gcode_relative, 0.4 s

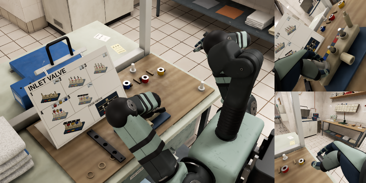R 383 -439 273, 67 22 -71, 33 -94 1, 14, tips 13 21 105, 13 58 106, 5 37 62, -8 34 55. L 443 -39 77, 0 0 -100, -94 35 0, 26, tips 16 -21 104, 20 -61 105, 4 -60 105, -8 -34 48. Camera -71 648 1060, 43 -59 -68, -81 -59 0

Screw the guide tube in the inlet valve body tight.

T1 G91 G1 X-0.1 Y-0.3 Z-0.1 A0.0 B0.0 C0.0 S14.0
T2 G91 G1 X-0.3 Y0.0 Z-0.7 A-0.1 B0.0 C-3.4 S10.8
T2 M100 (thumb) -1.3 -0.1 -0.8
T2 M100 (middle) 0.2 1.0 -0.4
T2 M100 (ring) 0.0 -0.9 -0.9
